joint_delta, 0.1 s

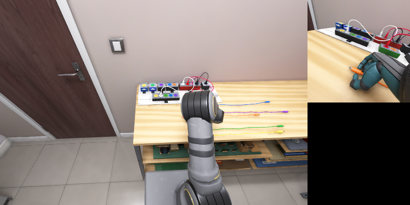R joints -12 41 -44 117 100 62 -89, 481 -61 -1, 0 50 -86, 100 0 0, 9, tips 15 22 91, 15 51 92, 6 37 63. Torso joints 548. Base. Camera 19 155 646, 68 -3 -73, -4 -100 0

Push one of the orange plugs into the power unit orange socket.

R500501502501503499498494t500504500i500495500m500500500 B500500500
